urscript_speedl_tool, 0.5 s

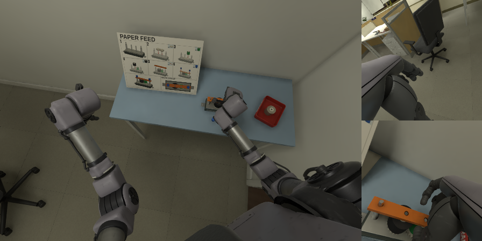R 231 785 368, -5 100 5, 39 -2 92, 24, tips 15 19 108, 23 74 110, 5 44 74, -11 40 66, -27 38 59. L -402 648 196, -6 99 12, 88 0 48, 96, tips 15 12 123, 26 -105 124, 5 -106 125, -16 -106 122, -40 -102 103. Base. Camera 887, 0 95 31, 100 0 0

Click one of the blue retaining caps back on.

speedl(in_tool([0.002, -0.037, -0.022, -0.05, 0.21, 0.16]), a=5) # right
rq_move(190) # right
set_thumb([0.000, 0.000, 0.000]) # right
set_index([0.000, 0.000, 0.000]) # right
set_middle([0.000, 0.000, 0.000]) # right
set_ring([0.000, 0.000, 0.000]) # right
set_little([0.000, 0.000, 0.000]) # right
speedl(in_tool([0.000, 0.000, 0.000, 0.00, 0.00, 0.00]), a=5) # left
rq_move(0) # left
set_thumb([0.000, 0.000, 0.000]) # left
set_index([0.000, 0.000, 0.000]) # left
set_middle([0.000, 0.000, 0.000]) # left
set_ring([0.000, 0.000, 0.000]) # left
set_little([0.000, 0.000, 0.000]) # left
set_base([0.000, 0.000, 0.000])
